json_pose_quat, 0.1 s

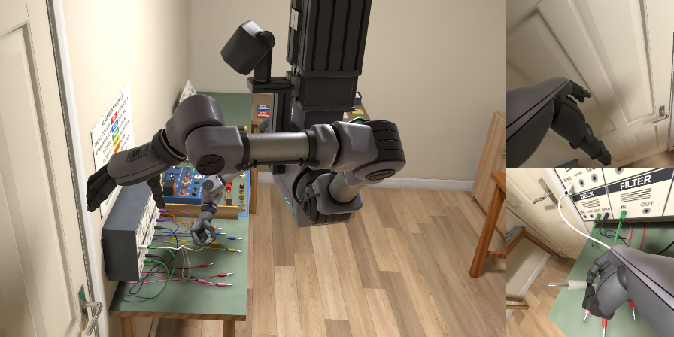R 245 -348 953, -28 79 -55, 92 5 -39, 0, tips 15 36 107, 21 49 108, 5 45 63, -12 42 56, -28 39 51. L 503 367 1621, 13 -18 -98, -98 15 -16, 96, tips 15 12 123, 26 -105 124, 5 -106 125, -16 -106 122, -40 -102 103. Base. Camera 481 1174 2103, -22 -86 -47, -97 23 4
{"right": {"position": [0.245, -0.348, 0.953], "rotation": [0.443, -0.666, -0.575, -0.174], "gripper": 0.000, "thumb": [0.015, 0.036, 0.107], "index": [0.021, 0.049, 0.108], "middle": [0.005, 0.045, 0.063], "ring": [-0.012, 0.042, 0.056], "little": [-0.028, 0.039, 0.051]}, "left": {"position": [0.503, 0.367, 1.621], "rotation": [0.007, 0.642, -0.758, 0.111], "gripper": 0.096, "thumb": [0.015, 0.012, 0.123], "index": [0.026, -0.105, 0.124], "middle": [0.005, -0.106, 0.125], "ring": [-0.016, -0.106, 0.122], "little": [-0.040, -0.102, 0.103]}, "base": [0.000, 0.000, 0.000]}

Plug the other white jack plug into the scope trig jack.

{"right": {"position": [0.252, -0.353, 0.966], "rotation": [0.506, -0.702, -0.465, -0.186], "thumb": [0.017, 0.047, 0.103], "index": [0.020, 0.039, 0.102], "little": [-0.027, 0.039, 0.051]}}
